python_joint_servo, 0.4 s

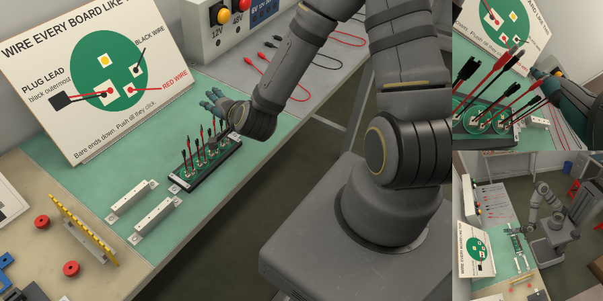R joints 45 39 47 141 39 -62 -34, 455 -45 57, 29 -16 -94, 83 -45 33, 25, tips 47 87 63, 23 121 81, 4 129 86. Torso joints 534. Base. Camera 18 404 635, 47 -49 -73, -75 -66 -4
arm.servo_j([0.779, 0.687, 0.827, 2.453, 0.681, -1.089, -0.590])
arm.gripper.move(0.025)
arm.move_thumb(0.047, 0.087, 0.063)
arm.move_index(0.023, 0.121, 0.081)
arm.move_middle(0.004, 0.129, 0.086)
torso.move(0.534)
base.move(0.000, 0.000, 0.000)

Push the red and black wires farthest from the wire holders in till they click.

arm.servo_j([0.882, 0.464, 0.984, 2.507, 0.835, -0.924, -0.648])
arm.move_thumb(0.046, 0.087, 0.063)
